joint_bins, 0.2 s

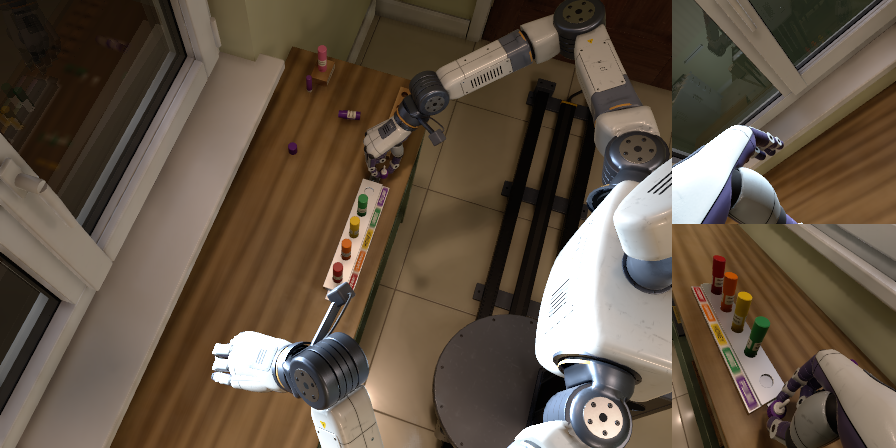R joints 73 68 -95 105 92 -34 -3, 509 -253 806, -11 17 -98, 81 59 1, 8, tips 15 29 124, 16 61 125, 6 44 68, -10 40 59, -21 40 54. L joints 96 59 -56 104 76 -100 39, 539 307 1171, 0 0 -100, -100 0 0, 96, tips 15 12 123, 21 -106 124, 4 -106 125, -13 -107 122, -28 -104 102. Torso joints 642. Base. Camera 380 467 2144, 13 -38 -92, -94 -33 1

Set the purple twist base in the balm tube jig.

129 116 127 131 94 129 174 0 128 128 128 128 128 128 128 128 128 128 128 128 128 128 128 128 128 128 128 128 128 128 255 128 128 128 128 128 128 128 128 128 128 128 128 128 128 128 128 128 128 128
